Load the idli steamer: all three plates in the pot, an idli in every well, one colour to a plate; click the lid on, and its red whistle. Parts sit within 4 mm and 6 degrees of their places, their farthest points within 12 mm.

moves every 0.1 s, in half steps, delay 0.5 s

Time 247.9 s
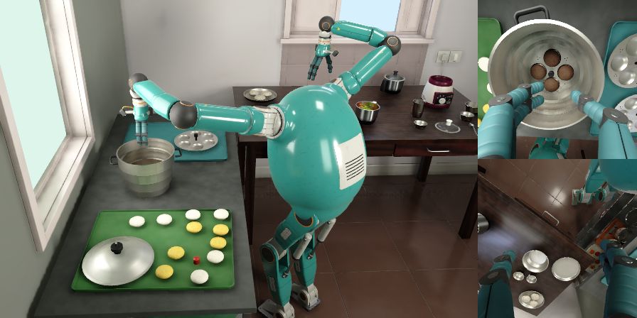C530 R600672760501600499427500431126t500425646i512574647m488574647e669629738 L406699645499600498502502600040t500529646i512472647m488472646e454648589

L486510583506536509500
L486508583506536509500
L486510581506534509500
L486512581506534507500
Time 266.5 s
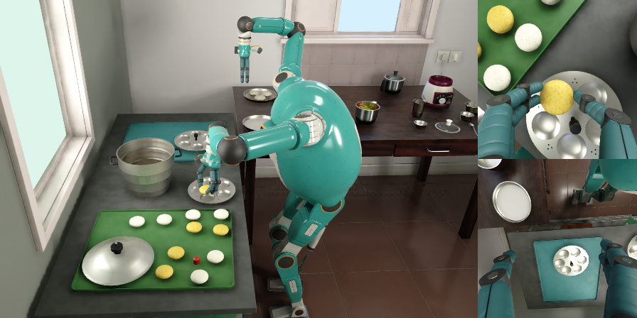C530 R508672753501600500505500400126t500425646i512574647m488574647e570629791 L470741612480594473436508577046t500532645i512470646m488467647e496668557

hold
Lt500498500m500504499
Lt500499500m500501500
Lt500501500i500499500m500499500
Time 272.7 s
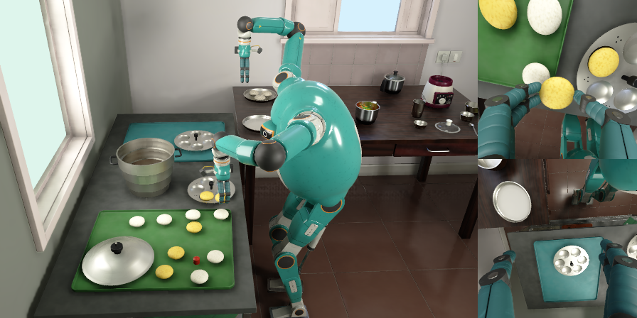C530 R508672753501600500505500400126t500425646i512574647m488574647e570629791 L487735601500600500478500598047t500532645i512468646m488468647e521658536

hold
L499500502501502498500
hold
L500500500500500500500
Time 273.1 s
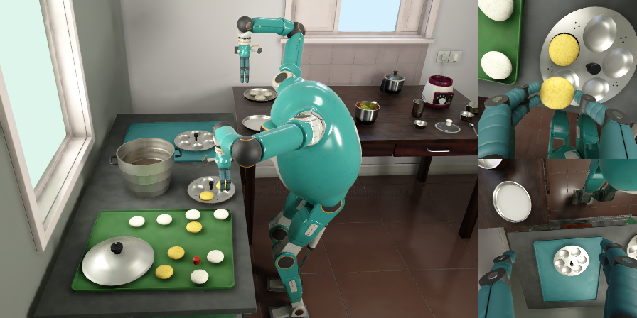C530 R508672753501600500505500400126t500425646i512574647m488574647e570629791 L487735617500600500479500598047t500532645i512468646m488468647e506660547

hold
hold
L498512499
L497524500
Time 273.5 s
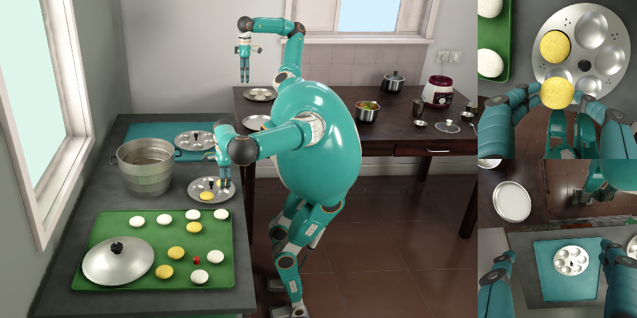C530 R508672753501600500505500400126t500425646i512574647m488574647e570629791 L487735619500600500479500598047t500532645i512468646m488468647e505661548

L496536502
L496542502
L497538500
L500526500
L500512500
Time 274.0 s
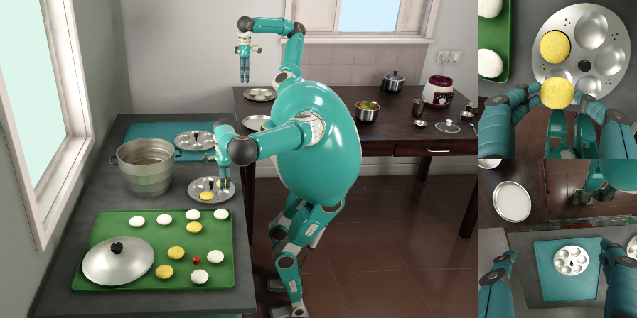C530 R508672753501600500505500400126t500425646i512574647m488574647e570629791 L487737619500600500479500598047t500532645i512468646m488468647e504662548

L500504500
hold
hold
Lt500498500i500502500
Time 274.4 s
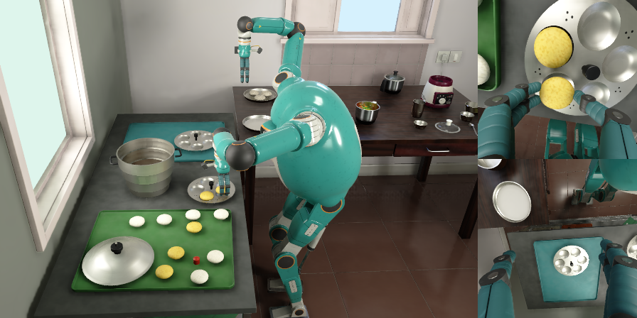C530 R508672753501600500505500400126t500425646i512574647m488574647e570629791 L486745619500600500479500598047t500532645i512468646m488468647e503667549

Lt500499500i500501500m500501500
Lt500501500i500499500m500499500
Lt500502500i500498500m500497500
Lt500503500i500496500m500496500
Lt500503500
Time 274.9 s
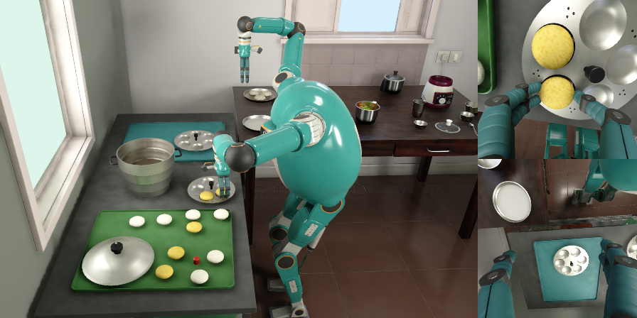C530 R508672753501600500505500400126t500425646i512574647m488574647e570629791 L486746619500600500479500598047t500532645i512468646m488468647e503667549

Lt500503500
hold
L498498499
L496486495500502500500
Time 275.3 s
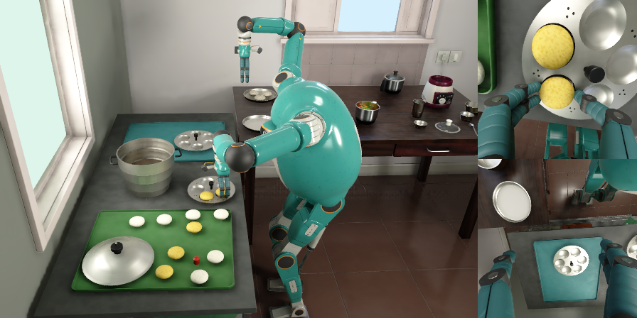C530 R508672753501600500505500400126t500425646i512574647m488574647e570629791 L486746619500600500479500598051t500534645i512467646m488466647e503667549

L494474488500504500500
L487468468500508500500
L476470445500514500500e541468468
L468476426500518500500
L464484415500522500500
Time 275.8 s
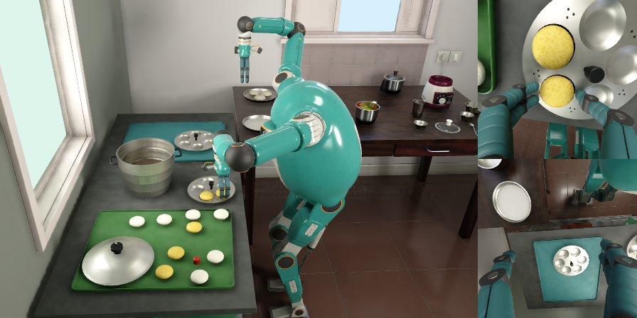C530 R508672753501600500505500400126t500425646i512574647m488574647e570629791 L486745619500600500480500598056t500537645i512464646m488464647e503667548

L463494412500522500500
L463494412500522500500
L463498412498524499500
L462500414500524500500
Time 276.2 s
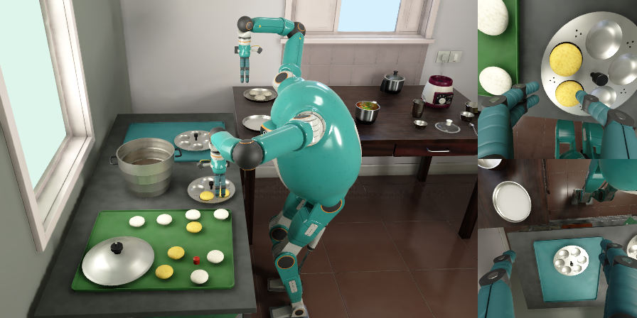C530 R508671753501600500505500400126t500425646i512574647m488574647e570629791 L481738608500600500489500599056t500537645i512464646m488464647e512660542

L464502418500522500500
L466504419500522500500
L470508427499520502500
L474510438499516502500e504500498
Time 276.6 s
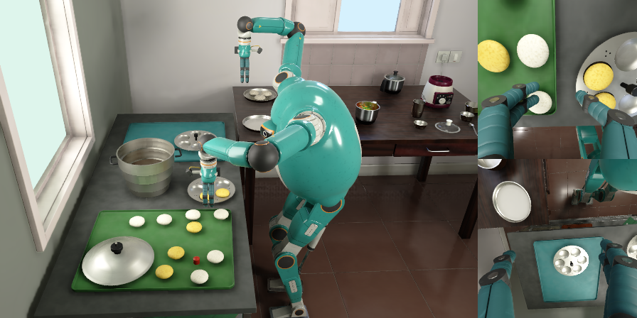C530 R508672753501600500505500400126t500425646i512574647m488574647e570629791 L472737588500600500506500600056t500537645i512464646m488464647e522659535

L481512456500512500500e500498500
L488514473500508500500
L494508488
L500504497
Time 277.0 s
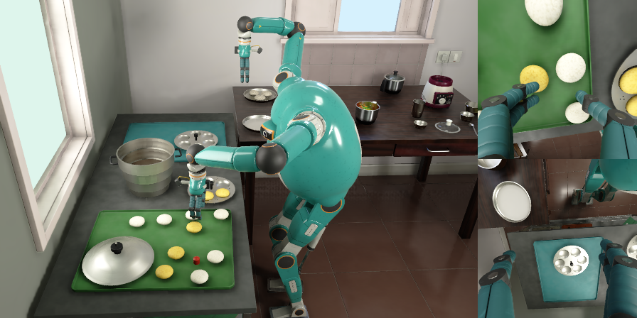C530 R508672753501600500505500400126t500425646i512574647m488574647e570629791 L465738570500600501522499597056t500537645i512464646m488464647e527659533

hold
hold
L500512500t500504500i500495500m500496500
L500526500
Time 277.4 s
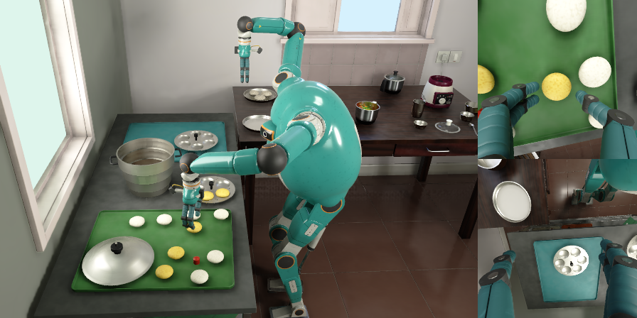C530 R508672753501600500505500400126t500425646i512574647m488574647e570629791 L462740563500600501529499596056t500537645i512464646m488464647e526659533

L500530500t500504500
L500526500
L501516498
hold
hold
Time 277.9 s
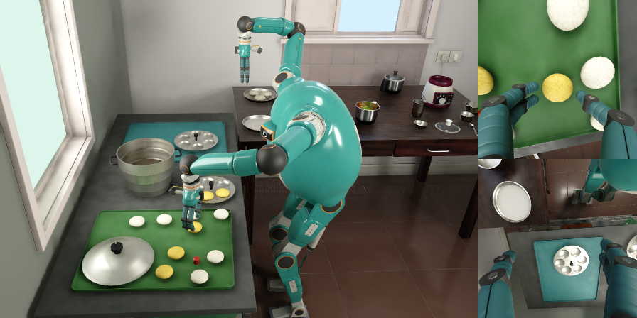C530 R508672753501600500505500400126t500425646i512574647m488574647e570629791 L462743563500600500528500596061t500540645i512461646m488461647e526660533

Lt500496500i500504500m500504500
Lt500489500i500511500m500511500
Lt500496500i500503500m500503500
Lt500498500i500502500m500502500
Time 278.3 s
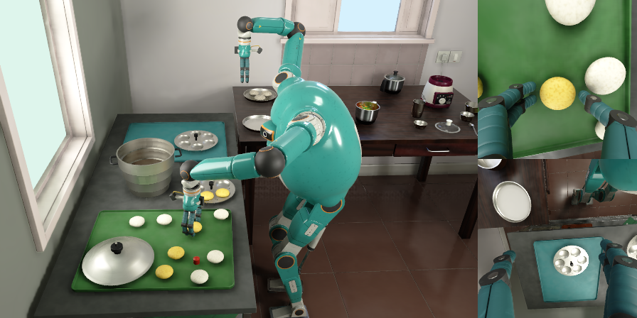C530 R508672753501600500505500400126t500425646i512574647m488574647e570629791 L462747563500600500528500596064t500541645i512460646m488460647e525662533

Lt500495500i500505500m500505500
Lt500496500i500503500m500504500
Lt500497500m500503500
hold
L499498502t500496499i500502500m500503499
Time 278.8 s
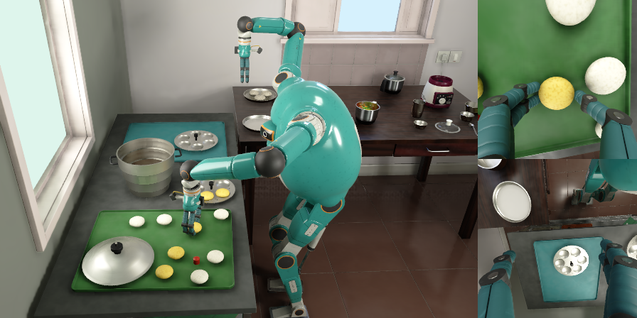C530 R508672753501600500505500400126t500425646i512574647m488574647e570629791 L462747563500600500528500596053t500536646i512465646m488465647e525662533

L501484506
L501468516500502500500i500503500
L502458541500506500500
L506458569500508500500
L507466590500510500500
L510476600500514500500
